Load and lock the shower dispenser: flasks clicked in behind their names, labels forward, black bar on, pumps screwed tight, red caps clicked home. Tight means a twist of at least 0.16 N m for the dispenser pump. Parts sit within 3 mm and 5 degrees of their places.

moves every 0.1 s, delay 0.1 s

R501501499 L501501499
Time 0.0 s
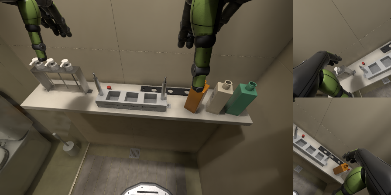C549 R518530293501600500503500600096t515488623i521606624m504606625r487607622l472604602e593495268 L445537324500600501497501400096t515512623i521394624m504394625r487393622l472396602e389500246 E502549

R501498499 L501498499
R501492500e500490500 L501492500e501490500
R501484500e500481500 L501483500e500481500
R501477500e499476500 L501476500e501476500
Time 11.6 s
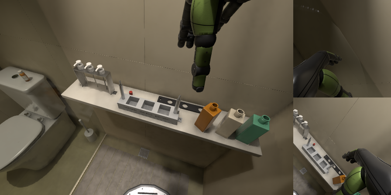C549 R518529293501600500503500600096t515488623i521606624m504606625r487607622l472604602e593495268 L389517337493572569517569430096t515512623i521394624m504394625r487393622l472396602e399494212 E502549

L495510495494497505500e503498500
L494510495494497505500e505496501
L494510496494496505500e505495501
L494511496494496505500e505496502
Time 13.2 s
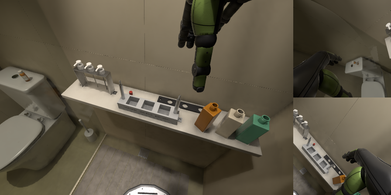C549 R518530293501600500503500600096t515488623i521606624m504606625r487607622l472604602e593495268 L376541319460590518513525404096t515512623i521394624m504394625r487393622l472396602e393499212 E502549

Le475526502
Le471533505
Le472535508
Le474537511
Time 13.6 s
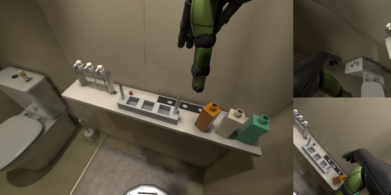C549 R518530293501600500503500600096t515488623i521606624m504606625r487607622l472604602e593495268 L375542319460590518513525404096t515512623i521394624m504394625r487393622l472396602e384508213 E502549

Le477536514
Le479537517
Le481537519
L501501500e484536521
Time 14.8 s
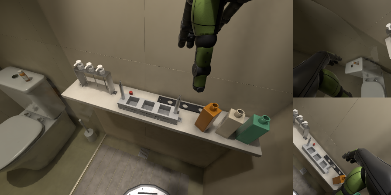C549 R518530293501600500503500600096t515488623i521606624m504606625r487607622l472604602e594495267 L376541320460590518513525404096t515512623i521394624m504394625r487393622l472396602e367547233 E502549

L501500500500500501500
Le499504507
hold
hold
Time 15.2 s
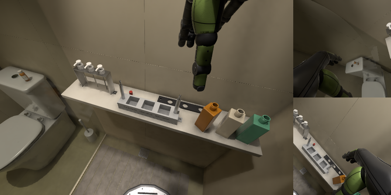C549 R518529293501600500503500600096t515488623i521606624m504606625r487607622l472604602e594495267 L375541320459590518513525404096t515512623i521394624m504394625r487393622l472396602e367549235 E502549

Le499500502
Le499501502
L502500499e499501503
Le499502503
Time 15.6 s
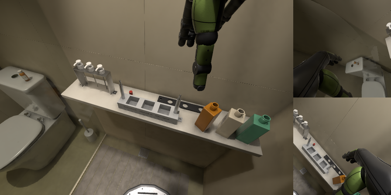C549 R518529293501600500503500600096t515488623i521606624m504606625r487607622l472604602e593495267 L375541320459590518513525404096t515512623i521394624m504394625r487393622l472396602e367549236 E502549

Le499501503
Le499501502
Le499501502
Le499501502
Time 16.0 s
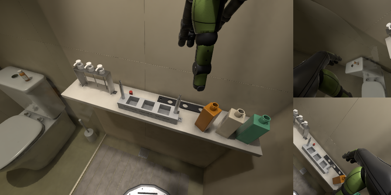C549 R518529293501600500503500600096t515488623i521606624m504606625r487607622l472604602e594495267 L376541320459590518513525404096t515512623i521394624m504394625r487393622l472396602e367550237 E502549

Le499501502
Le499500502
hold
hold
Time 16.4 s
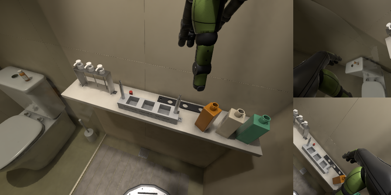C549 R518529293501600500503500600096t515488623i521606624m504606625r487607622l472604602e594495267 L376541320459590518513525404096t515512623i521394624m504394625r487393622l472396602e367550237 E502549

L513501506500504497500
L527500513500508495500
L543499520500512492500
L554498524499516490500
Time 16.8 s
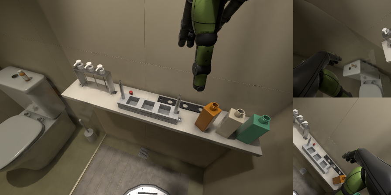C549 R518529293501600500503500600096t515488623i521606624m504606625r487607622l472604602e594495268 L381541323464591520509525403096t515512623i521394624m504394625r487393622l472396602e367550241 E502549

L562497523498518489500
L563495518498518490500
L565494513498518491500
L565493508497518491500e516493539
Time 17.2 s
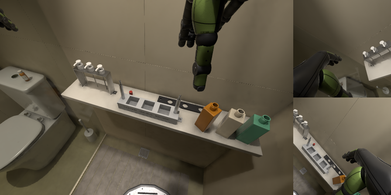C549 R518529293501600500503500600096t515488623i521606624m504606625r487607622l472604602e594495267 L406539332483596524488522403096t515512623i521394624m504394625r487393622l472396602e370550258 E502549

L566492502496518491500
L564489499496517492500
L556478504496513493500
L547464510496508493500
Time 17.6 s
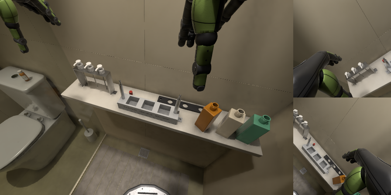C549 R518529293501600500503500600096t515488623i521606624m504606625r487607622l472604602e593495267 L434536334501598521465520408096t515512623i521394624m504394625r487393622l472396602e378547275 E502549

L540453511496503495500
L537446509497500497500e542454528
L535442504498498499500e539444513
L533441498500496500500e536440500
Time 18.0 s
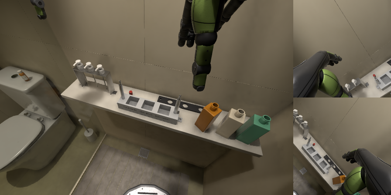C549 R518529293501600500503500600096t515488623i521606624m504606625r487607622l472604602e593495267 L453517339510598514460517410096t515512623i521394624m504394625r487393622l472396602e395533290 E502549

L530441492502494500500e536441491
L528441487503493501500e537443484
L525441482505491501500e539447480
L522443479507490500500e537451473
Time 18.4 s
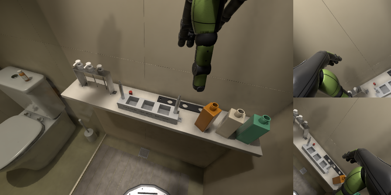C549 R518529293501600500503500600096t515488623i521606624m504606625r487607622l472604602e593494267 L465491336508599515467517407096t515512623i521394624m504394625r487393622l472396602e410508288 E502549

L516454479506491500500e530463474
L510467482505493500500e523475480
L505483490
L501496497502499500500
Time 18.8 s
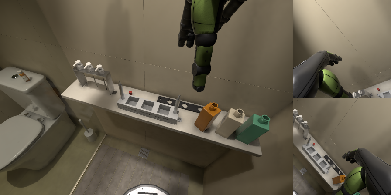C549 R518529293501600500503500600096t515488623i521606624m504606625r487607622l472604602e593495267 L472471329506597524479524405096t515512623i521394624m504394625r487393622l472396602e423492278 E502549

hold
hold
hold
hold
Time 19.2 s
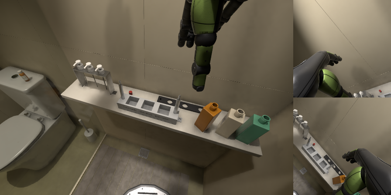C549 R518529293501600500503500600096t515488623i521606624m504606625r487607622l472604602e593495267 L473469328505597525480526405096t515512623i521394624m504394625r487393622l472396602e424491277 E502549

L500501497
L499501496
hold
hold
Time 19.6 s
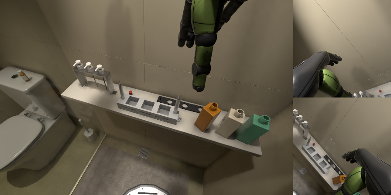C549 R518529293501600500503500600096t515488623i521606624m504606625r487607622l472604602e593495267 L473469328505597525480526405096t515512623i521394624m504394625r487393622l472396602e423491277 E502549

hold
hold
B500502499
B500507492
B501517481
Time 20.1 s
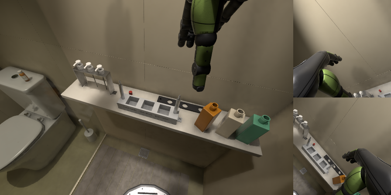C549 R518529293500600500503500600096t515488623i521606624m504606625r487607622l472604602e593495267 L473469328505597525480526405096t515512623i521394624m504394625r487393622l472396602e423491277 E502549

B502527470
B502536461
B503544452
B504551444
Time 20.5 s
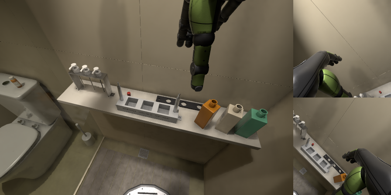C549 R517529293500600500503500600096t515488623i521606624m504606625r487607622l472604602e591494268 L472469328505597525480526405096t515512623i521394624m504394625r487393622l472396602e421491277 E502549

B504555439
B505559435
B506560434
B506559434
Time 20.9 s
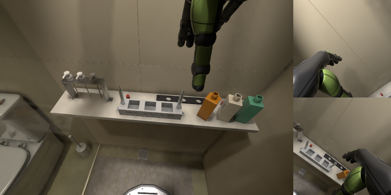C549 R518529293500600500503500600096t515488623i521606624m504606625r487607622l472604602e593495268 L473469328505597525480526405096t515512623i521394624m504394625r487393622l472396602e423491278 E502549

B505558436
B504555440
B503549446
B503542454
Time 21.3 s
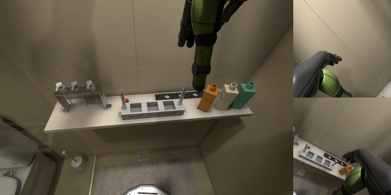C549 R518529293501600500503500600096t515488623i521606624m504606625r487607622l472604602e593495267 L473469328505597525480526405096t515512623i521394624m504394625r487393622l472396602e424491277 E502549

B502533463
B502524473
B501515484
L504500498500500500500
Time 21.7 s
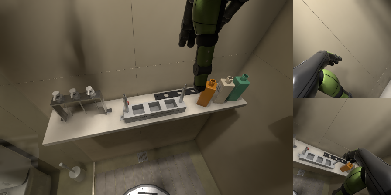C549 R518529293501600500503500600096t515488623i521606624m504606625r487607622l472604602e595495267 L473469328506597525480526405096t515512623i521394624m504394625r487393622l472396602e425491277 E502549

hold
hold
hold
hold
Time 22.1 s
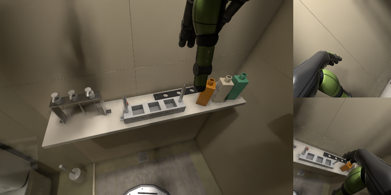C549 R518529293500600500503500600096t515488623i521606624m504606625r487607622l472604602e593495267 L473469328505597525480526405096t515512623i521394624m504394625r487393622l472396602e423491277 E502549

hold
hold
hold
hold
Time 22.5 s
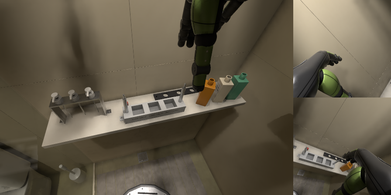C549 R518529293501600500503500600096t515488623i521606624m504606625r487607622l472604602e593495267 L473469328506597525480526405096t515512623i521394624m504394625r487393622l472396602e424491277 E502549

hold
hold
Ri501500500r500487501l500497502
Ri502500500m501500500r500460494l502476507
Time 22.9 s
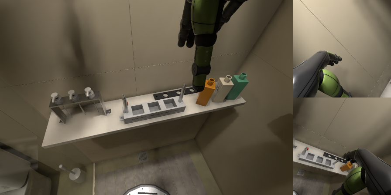C549 R518529293501600500503500600096t515488623i521606624m504606625r487607622l472604602e593495267 L473469328506597525480526405096t515512623i521394624m504394625r487393622l472396602e423491277 E502549

Ri502500500m502500500r502439468l506444494
Rm502500500r503449451l507439465
Rr502476453l504462454
Rr501495474l501490464
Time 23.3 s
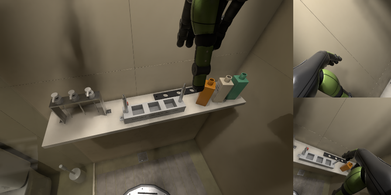C549 R518529293501600500503500600096t515488623i523605624m506606625r489545593l477548596e593495267 L473469328506597525480526405096t515512623i521394624m504394625r487393622l472396602e423491277 E502549

Rl500500488
Rt500502501i501497501m500498500r500500497l501501495
R494508494495500504500t500512501i501485501m500488500
R485517487487500510500
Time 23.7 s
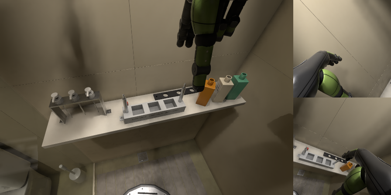C549 R518529293501600500503500600096t515488623i523605624m506606625r490540567l478538562e593495267 L473469328506597525480526405096t515512623i521394624m504394625r487393622l472396602e423491277 E502549

R475523479477501518500t500513501i500489500m500488500
R467526472469504524500t500512500i500490500m500488500
R464520469466508528500t500513500i500488500m500488500e507522520
R464511471464512529500t500511500i500489500m500488500e509522516
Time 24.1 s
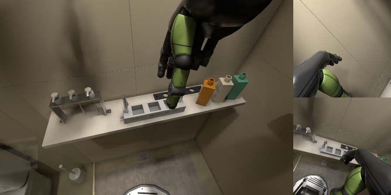C549 R507538284477593470501531595071t515504625i524588626m506591625r490540566l479539560e594500275 L473469328506597525480526405096t515512623i521394624m504394625r487393622l472396602e423491277 E502549

R466500477465516527500t500511500m500488500
R468492484465519526500t500508500i500495500m500495500
R471486495466522525500t500502500i500496500m500495500
R474483504466524524500t500502500
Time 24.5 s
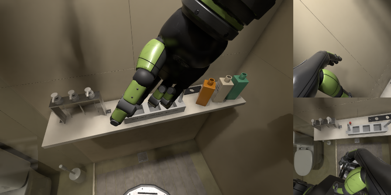C549 R491537273437552442498574568044t515517625i524577626m506576625r490540566l479539560e597509281 L473469328506597525480526405096t515512623i521394624m504394625r487393622l472396602e423491277 E502549

R479482515466526523500t500504499i499497499m500496499l500500499e512515501
R484482524467527521500t500501500i500499500m500499500
R490485532468529519500t500501500
R495488539468531518500
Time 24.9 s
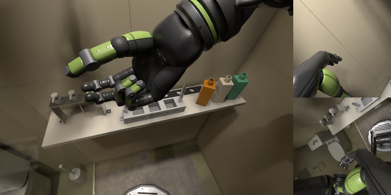C549 R480527279409499459487595527037t515520624i523573625m506573625r490540566l479539559e601516282 L473469328506597525480526405096t515512623i521394624m504394625r487393622l472396602e423491277 E502549

R502492545469531517500
R508496550469532515500
R515503552469533514500
R521509553470534513500
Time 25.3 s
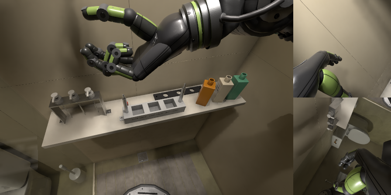C549 R480522301406468511467594491039t515520624i524574626m506574625r490540566l478539559e605515278 L473469328506597525480526405096t515512623i521394624m504394625r487393622l472396602e423491277 E502549

R527515552470534511500
R532518550470534510500
R538522547469535509500
R542526541470535508500
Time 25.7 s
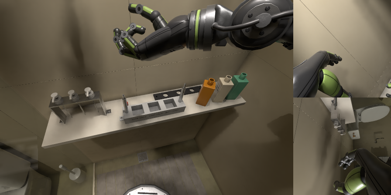C549 R492527326432472567442577474039t515520624i524574626m506574625r490540566l478539559e603502267 L473469328506597525480526405096t515512623i521394624m504394625r487393622l472396602e423491277 E502549

R537524528475529505500
R528520515481521503500
R521517507485515502500
R519516505486513501500
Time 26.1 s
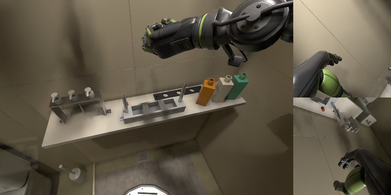C549 R508538340467498594425561475039t515520624i524574626m506574625r490540566l478539559e594491258 L473469328506597525480526405096t515512623i521394624m504394625r487393622l472396602e423491277 E502549

R518516506487513501500e486489493
R515514504489511501500e491494496
R512511501492508501500e497498498
R509508499493506500500e500499498
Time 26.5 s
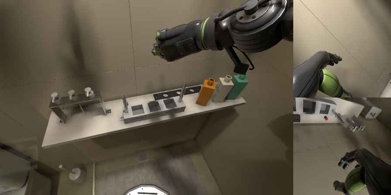C549 R516545343485515598419555479039t515520624i524574626m506574625r490540566l478539559e589487256 L473469328506597525480526405096t515512623i521394624m504394625r487393622l472396602e423491277 E502549

R508508498494506500500e500499499
R508509498493506500500e500500499
R508509498493505500500e500500499
R507508499494505501500e499499499
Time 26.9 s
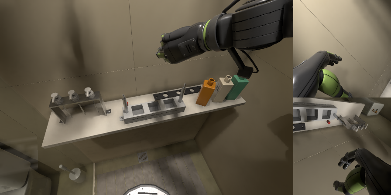C549 R520548343493525597418553481039t515520624i524574626m506574625r490540566l478539559e590488256 L473469328506597525480526405096t515512623i521394624m504394625r487393622l472396602e423491277 E502549

R508509499494505501500e499499500
R508510498494505500500e499500501
R507510498494505500500
R507509498494506500500
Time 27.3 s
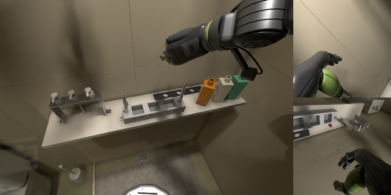C549 R524552343500533594416550482039t515520624i524574626m506574625r490540566l478539559e591488256 L473469328506597525480526405096t515512623i521394624m504394625r487393622l472396602e423491277 E502549

R510511499492507501500
R524520500482515502500e529527519
R540529502470524503500e539543529
R552530509463527505500e536552532
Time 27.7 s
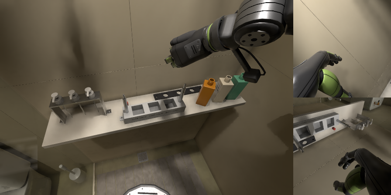C549 R531558343512548587413547486039t515520624i524574626m506574625r490540566l478539559e597493261 L473469328506597525480526405096t515512623i521394624m504394625r487393622l472396602e424491278 E502549

R556526516462527508500e528554532
R556521518462523513500e522554529
R554519516463519517500
R548521515468513521500
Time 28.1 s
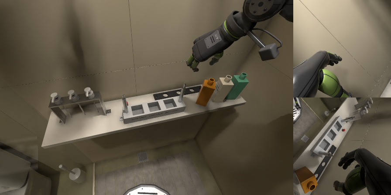C549 R554570347527588540405530498039t515520624i524574626m506574625r490540566l478539559e609516273 L473469328506597525480526405096t515512623i521394624m504394625r487393622l472396602e423491277 E502549

R540523516475508522500e500543525
R527528515485502516500
R512533513494497506500e491530521
R501524508499497500500e493518513
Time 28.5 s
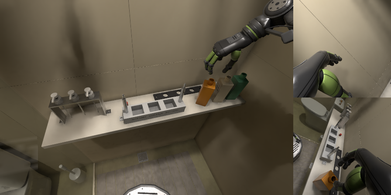C549 R570580353501600501400501503039t515520624i524574626m506574625r490540566l478539559e610533283 L473469327506597525480526405096t515512623i521394624m504394625r487393622l472396602e423491277 E502549

R498511502
hold
hold
hold
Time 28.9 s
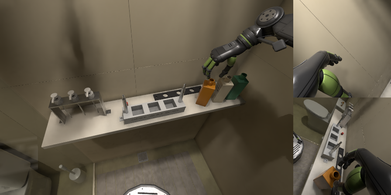C549 R571587355500600500400500500039t515520624i524574626m506574625r490540566l478539559e609538285 L473469327506597525480526405096t515512623i521394624m504394625r487393622l472396602e423491277 E502549

hold
R499501500
hold
R498503499500498500500
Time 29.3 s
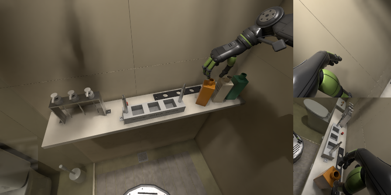C549 R571587355501600501400501500039t515520624i524574626m506574625r490540566l478539559e609538286 L473469327506597525480526405096t515512623i521394624m504394625r487393622l472396602e423491277 E502549

R498507499501494501500
R498513500501493502500
R498517501501495501500
R498518500t500509500i500490500m500490500
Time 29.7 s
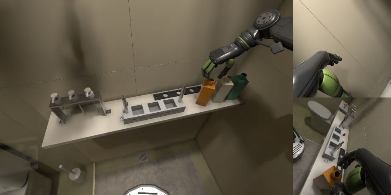C549 R571589356499600501400499494039t515520624i524574626m506574625r490540566l478539559e608541287 L473469327506597525480526405096t515512623i521394624m504394625r487393622l472396602e423491277 E502549

R499514499500499500500t500512500i500487500m500488500
R499509498t500512500i500487500m500487500
Rt500504500m500494500
Rt500501499i499497499m500500499
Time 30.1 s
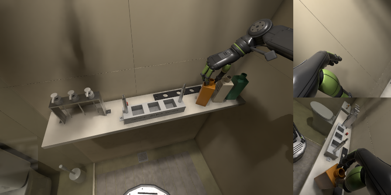C549 R570595356499600501400499492018t515529625i524563626m506563626r490540566l478539559e607544288 L473469327506597525480526405096t515512623i521394624m504394625r487393622l472396602e423491277 E502549

Rt501506498i499496498m500499499r500500499
Rt502512497i498494498m500497498r500500497l501500497
Rt502513496i499493498m500495498
Rt502513496i499492497r500500497
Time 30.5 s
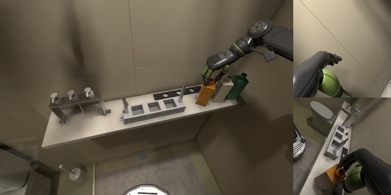C549 R570595356499600502400499492016t515530624i524562626m506560625r490540564l479539558e608544288 L473469327506597525480526405096t515512623i521394624m504394625r487393622l472396602e423491277 E502549

R499499499i499491497r500500497l501501497
R497493498500502500500t501508498i499493498m500497499
R495484498500504500500r500500497
R492471497501506500500t502510498i498492498r500501497l500500498e502482494
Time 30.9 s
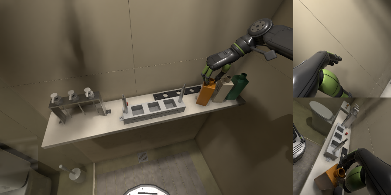C549 R570594356499600501400499494015t515531624i525563626m506560624r490540561l479540554e608543288 L473469327506597525480526405096t515512623i521394624m504394625r487393622l472396602e423491277 E502549

R489460496501508500500t502511497i498491498m500496499l500500498e502477492
R487455495500510500500t502513496r500501498e501477492
R487456495500510500500i498491497m500496498r500501498l500501499e499479494
R487455496500510500500l500501499e498479493
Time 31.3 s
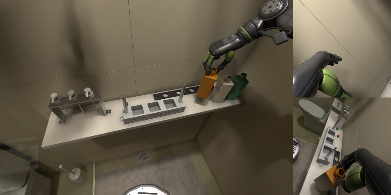C549 R565578354499600502400499506015t515531624i524562626m506559625r490541558l479540552e609535284 L473469327506597525480526405096t515512623i521394624m504394625r487393622l472396602e423491277 E502549

R487457496500510500500t502512497r500501499e496479495
R486458496500511500500e496479494
R484463494500513500500r499501499l500501499e497480492
R480468493500517500500e498480490
